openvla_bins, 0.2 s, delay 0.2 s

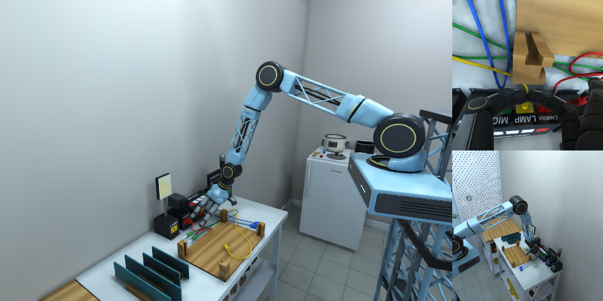R -90 327 1282, -42 83 36, -46 14 -88, 0, tips 0 -12 158, 30 117 163, 0 8 160, -30 116 164. Camera 710, 1 -96 -28

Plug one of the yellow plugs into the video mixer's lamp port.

128 128 129 128 128 128 0 128 128 128 128 129 128 128 128 128 128 128 128
